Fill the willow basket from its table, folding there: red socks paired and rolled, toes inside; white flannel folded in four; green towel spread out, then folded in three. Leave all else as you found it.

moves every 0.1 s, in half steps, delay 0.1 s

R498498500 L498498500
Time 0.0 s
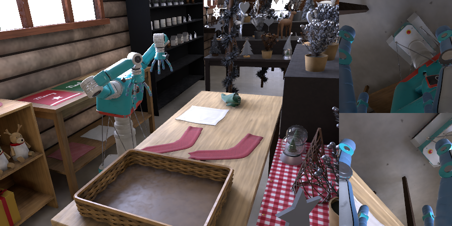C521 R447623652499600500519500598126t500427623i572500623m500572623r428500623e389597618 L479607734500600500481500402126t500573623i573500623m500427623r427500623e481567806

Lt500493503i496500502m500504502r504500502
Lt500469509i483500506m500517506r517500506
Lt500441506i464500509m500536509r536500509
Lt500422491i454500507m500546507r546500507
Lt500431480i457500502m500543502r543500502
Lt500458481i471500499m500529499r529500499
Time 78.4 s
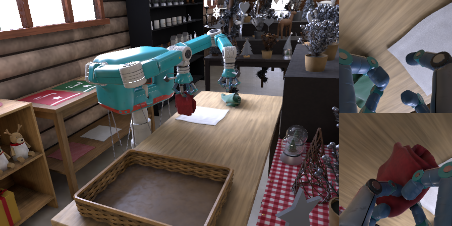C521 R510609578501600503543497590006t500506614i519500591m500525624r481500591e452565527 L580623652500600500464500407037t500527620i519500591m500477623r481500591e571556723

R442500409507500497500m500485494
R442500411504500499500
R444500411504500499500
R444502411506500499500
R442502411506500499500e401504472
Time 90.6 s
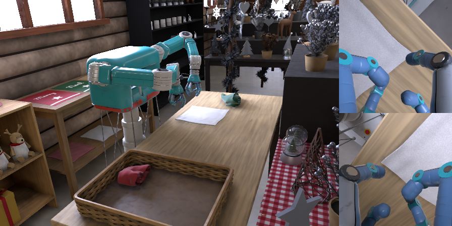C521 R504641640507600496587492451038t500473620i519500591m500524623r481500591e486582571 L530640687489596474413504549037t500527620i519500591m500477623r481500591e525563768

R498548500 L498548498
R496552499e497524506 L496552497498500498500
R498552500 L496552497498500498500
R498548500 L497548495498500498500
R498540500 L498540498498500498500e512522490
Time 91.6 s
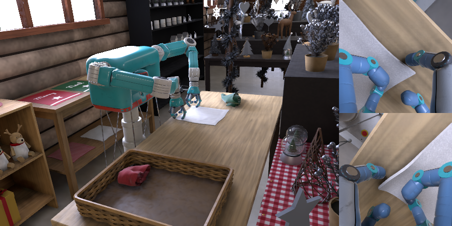C521 R503659640508600496587492451036t500474619i519500591m500523622r481500591e485591572 L529658685493595471413508548035t500526619i519500591m500478622r481500591e530573765

Rt500503497 Lt500496500m500507501
Rt500499501 Lt500492505m500507501
Rt500499500 Lt500486500m500507501
Lt500483497m500507501
Lt500480491m500507500
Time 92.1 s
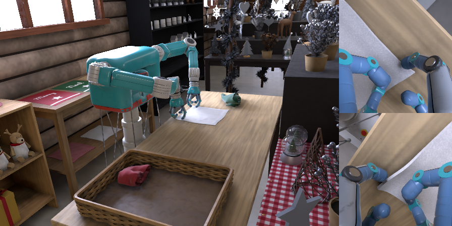C521 R504659640508600496587491451033t500477617i519500591m500523621r481500591e485591573 L530658685493595470413509548017t500513619i519500591m500483622r481500591e530573765

Lt500482492m500507500
Lt500485493m500508499
Lt500490496m500508499
Lt500493496
Rt500499501 Lt500494497
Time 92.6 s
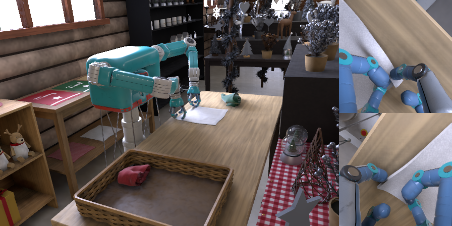C521 R504659640508600496587491451033t500477616i519500591m500523621r481500591e485591573 L530658685493595470413509548002t500499616i519500591m500484623r481500591e529572765

hold
Rt500499501 Lm500510498
Rt500499501
Rt500510503m500493501
Rt500511503 Lm500511497
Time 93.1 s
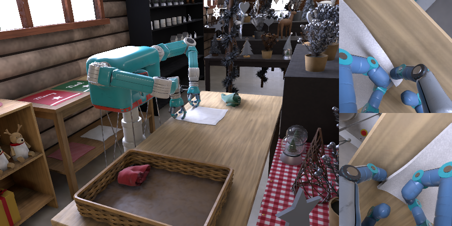C521 R504659640508600496587491451034t500476618i519500591m500523621r481500591e485591573 L530658685494595470413509548002t500499617i519500591m500484623r481500591e529572765

Rt500512502
Rt500514498m500493501
Rt500516496m500493501
Rt500518493
Rt500517492m500492500
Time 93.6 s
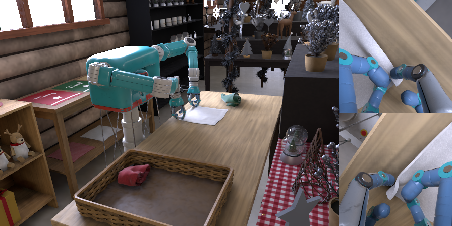C521 R504659640508600496586491451009t500496618i519500591m500519623r481500591e485591573 L530658685494595470413509548002t500500617i519500591m500484624r481500591e529572765

Rt500509495m500492500
Rt500505497m500492499
Rm500491499
Rt500504497
hold
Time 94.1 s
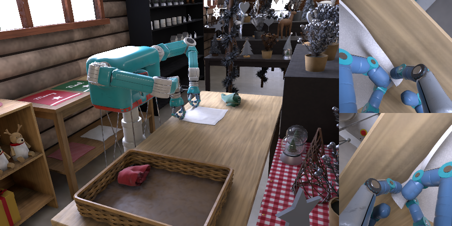C521 R504658640509600496586491451002t500503616i519500591m500518623r481500591e485591573 L530658685494595470413509548002t500500617i519500591m500484624r481500591e529572765

Rm500491499
R496508499 L500508500506500503500
R500500498501500506500m500490498 L504500499512500500500
R507492495503500508500 L509490495521500497500
R511482492503500508500m500489497 L513482492525500495500m500511496
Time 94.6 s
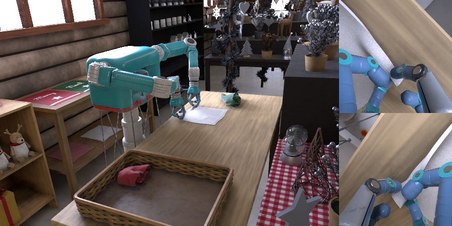C521 R504658640507600496587493451002t500501617i519500591m500517624r481500591e485590572 L530657685494597476413507549002t500500618i519500591m500485624r481500591e532573762

R514474490503500507500m500489496 L514474490525500495500t500494496m500512495
R516470490505500507500m500488496 L514470490525500494500
R524462485505500509500m500487495 L524466485525500497500m500512495
R542452476506500511500 L544456474520500505500
R557448468508500513500 L559448466517500510500
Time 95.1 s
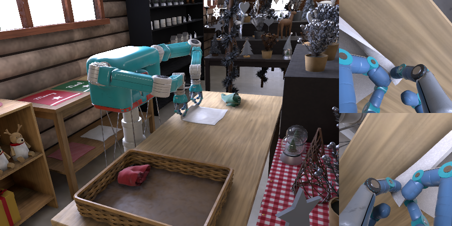C521 R510650636499600501587501451001t500501618i519500591m500515625r481500591e485587568 L536650682498600498413499550001t500500618i519500591m500485624r481500591e541573751

R564450465508500513500m500487494 L566448463514500512500m500513495
R570464460511500510500 L572464460514500514500
R575488456511500506500 L579488457516500514500
R575514456512500500500 L579514455518500513500m500513494
R570534460511500492500 L575534458521500509500
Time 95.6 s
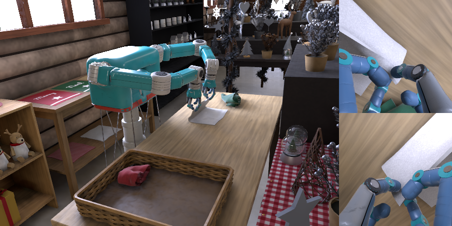C521 R529642625490599510586514451001t500501618i519500591m500515625r481500591e485585567 L556642671485598513415480548001t500501618i519500591m500486625r481500591e549575731

R559540466508502489500 L563540467516502500500
R544534474504502486500e498512502 L548534477505502491500e509516449
R531524482500500486500 L533526484496500485500
R520514487496500487500 L522516489490500484500
R513512492495502491500 L515514494490500484500
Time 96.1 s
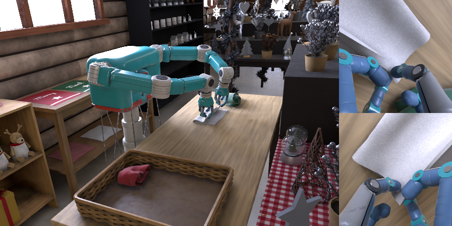C521 R543652618500599515587507451001t500501618i519500591m500515625r481500591e484589567 L570651663488597520414480547001t500501618i519500591m500486625r481500591e551580719

R513510496495502491500 L513510496490502484500
R509506495497500493500 L508506497494502489500
L502500498497500495500
hold
hold
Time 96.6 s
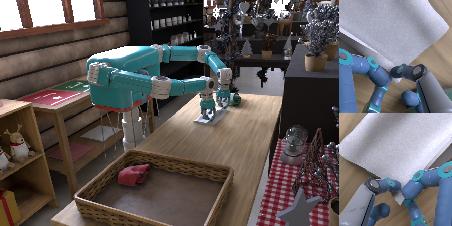C521 R545654616506599512587501451001t500501618i519500591m500515625r481500591e484589568 L572654662497599514413491549001t500500618i519500591m500486625r481500591e551580721

hold
Lt500505502m500501498
Lt500512502m500493500
Lt500512502
Lt500512502m500493499
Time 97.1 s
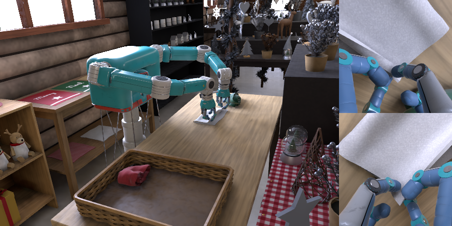C521 R545654616506599512587501451001t500501618i519500591m500515625r481500591e484589568 L572654662497599514413491549009t500507620i519500591m500484624r481500591e551580721

R498498502 Lt500512501m500493499
Lt500512500m500493499
Lt500512500m500492500
Lt500507499
Lm500497500
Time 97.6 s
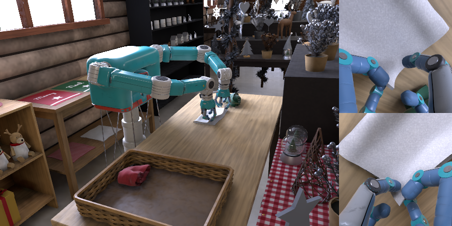C521 R545654616506599512587501451001t500501618i519500591m500515625r481500591e484589568 L572654662497599514413491549037t500524621i519500591m500474623r481500591e551580721

Lt500502500
hold
hold
Rt500488503m500507499
hold
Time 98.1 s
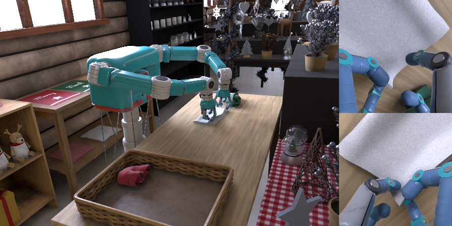C521 R545654616506599512587501451002t500500618i519500591m500515625r481500591e484589568 L572654662497599514413491549042t500527621i519500591m500472623r481500591e551580721

Rt500488502
Rt500488501m500506500
Rt500488501
Rt500488500
Rt500489500
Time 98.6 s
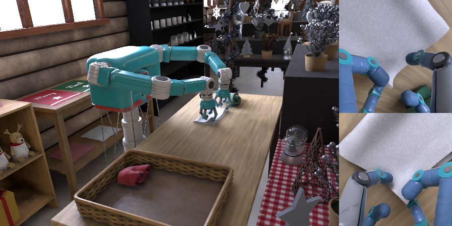C521 R545654616506599512587501451028t500482621i519500591m500523624r481500591e484589568 L572654662497599514413491549042t500527621i519500591m500472623r481500591e551580721

hold
Rt500496500
hold
hold
R511496494497500493500 L511498495499500496500
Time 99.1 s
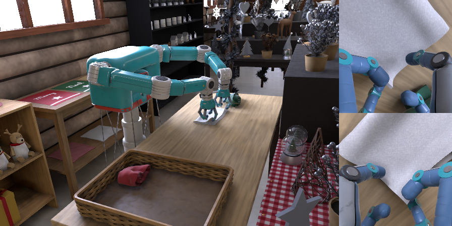C521 R545654616506599512587501451037t500473620i519500591m500523624r481500591e484589568 L572654662497599514413491549042t500527621i519500591m500472623r481500591e551580721

R522494487496502487500 L522496487499500492500
R527494484494502485500 L529494484499500492500
R527494484494500485500 L529492482497500492500
R529482484492502485500 L531480484494500489500
R529464482490502486500 L529464482488502486500
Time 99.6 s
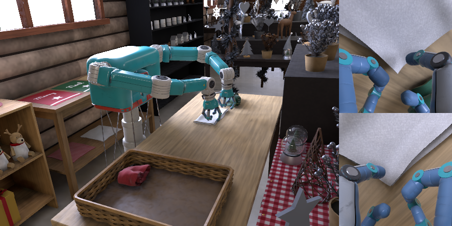C521 R553652612518598507586487450037t500473620i519500591m500523624r481500591e484588567 L580652657505599511413499549042t500527621i519500591m500472623r481500591e551580717

R520436477485502490500 L523438481482498483500
R504418470483502493500 L513424480478492483500
R472434454486502498500e487452448 L493442477484480488500
R443462435e472468413 L472472472490468497500
R428478425499500506500e458482401 L460492466496462501500
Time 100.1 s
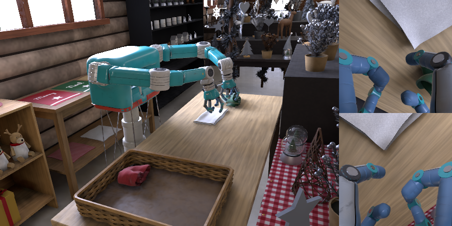C521 R550637600523597495584477451037t500473620i519500591m500523624r481500591e482577556 L581639651516599499408515535042t500527621i519500591m500472623r481500591e551574720

R424484426501500508500e451488406 L460496466498462502500
R421484430501500506500e446488411 L462498472498462502500
R419484430501500508500e443490419 L458498470498462502500
R423484428503500508500e436488424 L458496468498462502500
R423486428503500507500 L460498470498462502500
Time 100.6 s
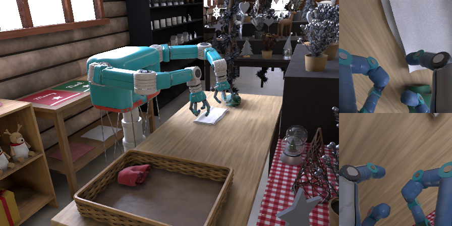C521 R528633580517598497585484451037t500473620i519500591m500523624r481500591e467573532 L570639642514599502401514499042t500527621i519500591m500472623r481500591e552575712

R423484430501500506500 L460500470500462502500
R421486428501500508500 L460500470500460502500
R425484429501500508500 L460498470498460500500
R425484431501500508500 L460496470498462500500
R423484428501500506500 L460496468500462500500
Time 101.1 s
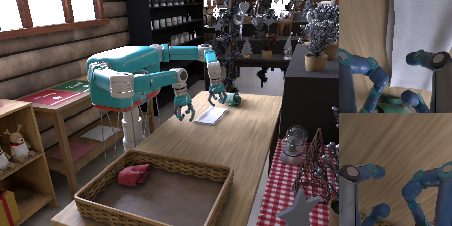C521 R508630561511599498586489451037t500473620i519500591m500523624r481500591e445570517 L560639633511599506408513464042t500527621i519500591m500472623r481500591e552576703

R421484428501500506500e408476465 L460498468500462500500
R423486428501500508500e407474470 L460498470500462500500
R423486430e410476481 L460498470500462498500
R423484428501500506500 L460500468500460498500
R423484428501500508500 L460498468500462498500
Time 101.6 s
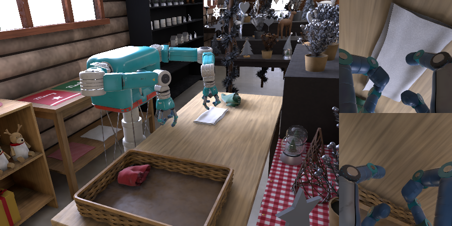C521 R486626541506600499587495451037t500473620i519500591m500523624r481500591e419563509 L549639625509599510427513433042t500527621i519500591m500472623r481500591e550579692

R425484431501500508500 L460496470500462498500
R429486435501500506500 L463498475500464498500
R443488447 L471498478500472498500
R461490464499500504500 L478498485500480498500
R480494483 L489498494
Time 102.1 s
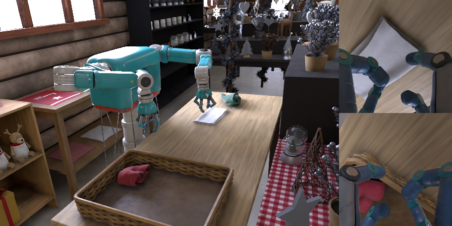C521 R470623525501600500587499451037t500473620i519500591m500523624r481500591e399558511 L540639618507599513450515415042t500527621i519500591m500472623r481500591e547580683

hold
L500498500
hold
L498500500
L498514500
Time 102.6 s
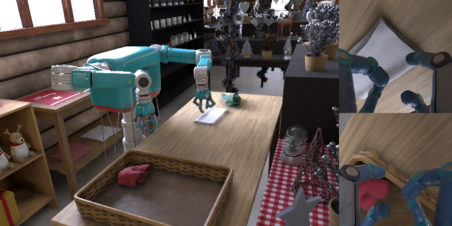C521 R469623525500600500587500451037t500473620i519500591m500523624r481500591e398558511 L540640618507599513451515414042t500527621i519500591m500472623r481500591e547580683

L498530502
L498542502
L498550500498498500500
L498552500
L498552500
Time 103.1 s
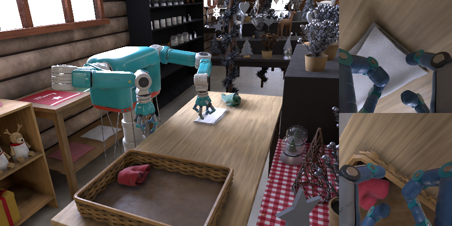C521 R469623525500600500587500451037t500473620i519500591m500523624r481500591e398558511 L540652618507599512451514414042t500527621i519500591m500472623r481500591e546587682

L498544500500500500500
L498534500
L498518500
Lt500500499
Lt500498498
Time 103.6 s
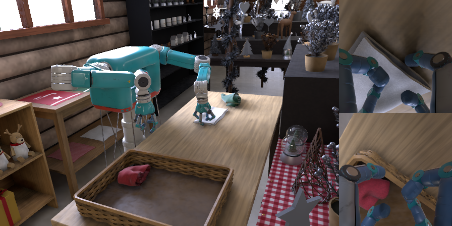C521 R469623525500600500587500451037t500473620i519500591m500523624r481500591e398558511 L539658617508599512452514414042t500526619i519500591m500470623r481500591e545590681

Lt500498497
Lt500499498m500508501
Lt500488501m500507502
Lt500494506m500509500
Lt500492505m500510499
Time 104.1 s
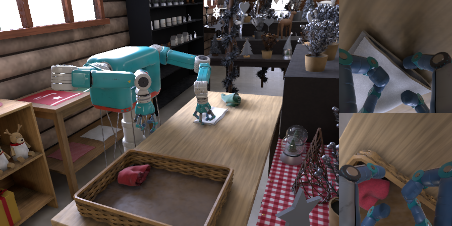C521 R469623525500600500587500451037t500473620i519500591m500523624r481500591e398558511 L539658617508599513452516414032t500518619i519500591m500472624r481500591e545590681

Lt500484497m500511498
Lt500479490
Lt500481489m500511498
hold
Lm500510499
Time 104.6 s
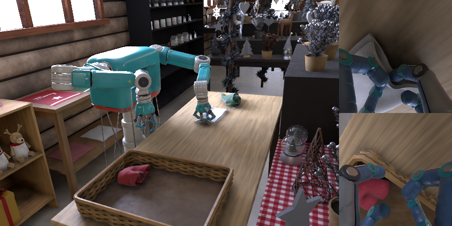C521 R469623525500600500587500451037t500473620i519500591m500523624r481500591e398558511 L540658618508599513452516414006t500496611i519500591m500476622r481500591e545590681

Lm500510499
hold
Lm500510498
Lm500510498
L496510497m500510498
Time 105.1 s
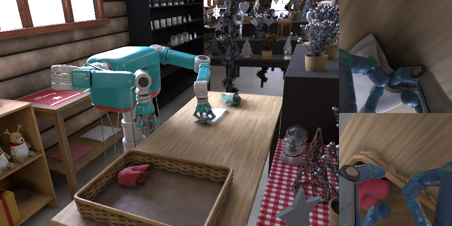C521 R469623525500600500587500451037t500473620i519500591m500523624r481500591e398558511 L540658618508599513452516414003t500495610i519500591m500478622r481500591e545590681

L490504488m500510498
L483498475
L477492462m500510498
L472484456m500511497
L470484453m500511497
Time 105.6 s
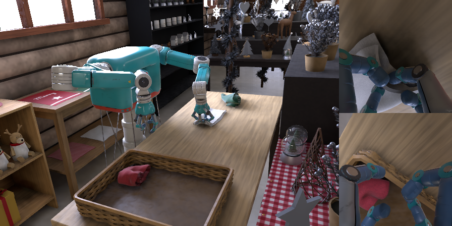C521 R469623525500600500587500451037t500473620i519500591m500523624r481500591e398558511 L535657610507599513451515414001t500496611i519500591m500481623r481500591e542590674

L473490452m500512496
L476494456m500512496
L479496465m500513495
L487498480
Lm500513494
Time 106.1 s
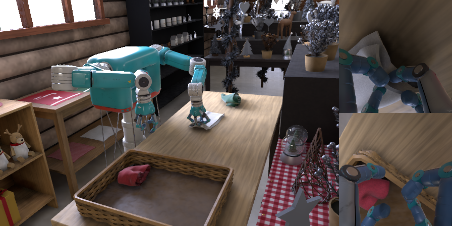C521 R469623524500600500587500451037t500473620i519500591m500523624r481500591e398558511 L530656600507599513452515414000t500497612i519500591m500483623r481500591e535589664

Lm500514494
hold
hold
L503492507495500503500m500514493
L508484515489500506500
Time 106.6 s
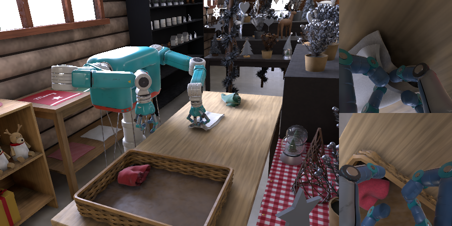C521 R469623524500600500587500451037t500473620i519500591m500523624r481500591e398558511 L530655600506599511451513414000t500498613i519500591m500484624r481500591e536589666

L514474528483500508500m500514493
L519466539480500511500
L527458550482500512500
L532450561482500512500
L535454568482500512500
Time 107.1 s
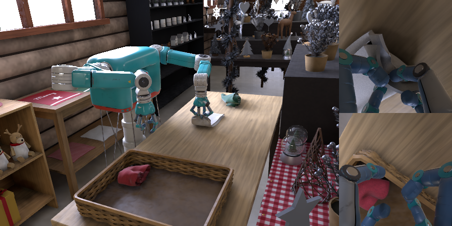C521 R469623524500600500587500451037t500473620i519500591m500523624r481500591e398558511 L536646611497600494451493413001t500498613i519500591m500485623r481500591e547587687

L538462570480500513500
L537484568478500515500m500514493
L535504564476500515500
L530520557475500517500
L529528553473500516500
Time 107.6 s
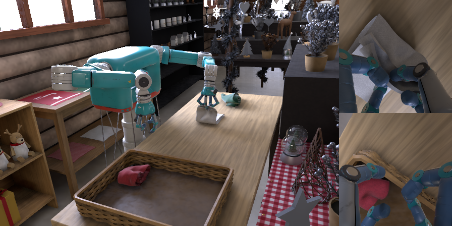C521 R469623525500600500587500451037t500473620i519500591m500523624r481500591e398558511 L546644628483595473454468417001t500499614i519500591m500485623r481500591e550590715

L527532550478500513500
L527532550485500508500
L524530544495500503500
L518524533507500497500
L510514518
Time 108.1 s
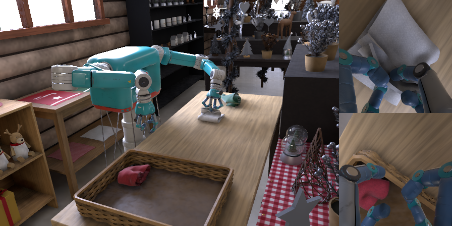C521 R469623525500600500587500451037t500473620i519500591m500523624r481500591e398558511 L553652640478591464456458421001t500499614i519500591m500485623r481500591e547595729

hold
L499498504
hold
hold
Lt500493500m500495499
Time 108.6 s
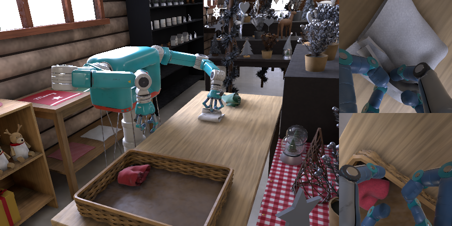C521 R469623525500600500587500451037t500473620i519500591m500523624r481500591e398558511 L553653641478591465456459420001t500499614i519500591m500485623r481500591e547595730

Lt500512505m500493499
Lt500513503m500493499
Lt500512502m500492500
Lt500512501
Lt500513502
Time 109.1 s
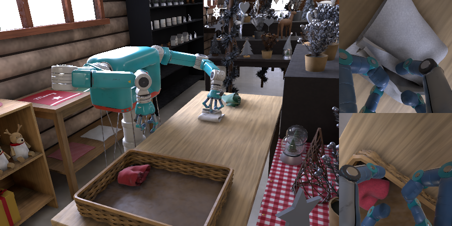C521 R469623525500600500587500451037t500473620i519500591m500523624r481500591e398558511 L553653641478591465456459420022t500511618i519500591m500475623r481500591e547595730

Lt500514502m500497500
Lt500511502
hold
Lt500504501
hold
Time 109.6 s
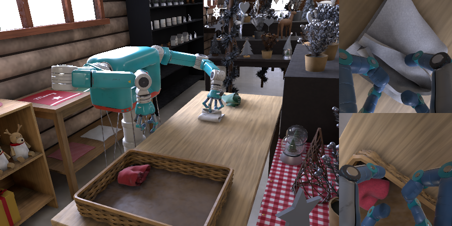C521 R469623525500600500587500451037t500473620i519500591m500523624r481500591e398558511 L553653641478591465456459420041t500527620i519500591m500472623r481500591e547595730

hold
L508496513505500497500
L516492529509500493500
L519486533513500492500
L518480531518500490500
L513464524522500487500
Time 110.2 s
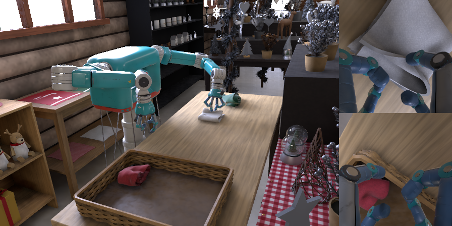C521 R469623525500600500587500451037t500473620i519500591m500523624r481500591e398558511 L557651647483595472454468417042t500527621i519500591m500472623r481500591e547591731

L508452517527500484500
L505442521529500482500
L503442533529500484500
L502446557520500489500
L497454578513500494500
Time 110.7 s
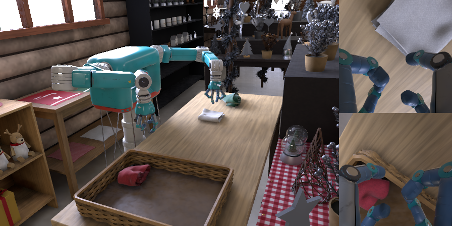C521 R469623524500600500587500451037t500473620i519500591m500523624r481500591e398558511 L560638655498600496451495413042t500527621i519500591m500472623r481500591e549579731

L493460590507500497500
L493466594
L493468594500500500500
L491470594
L491470592
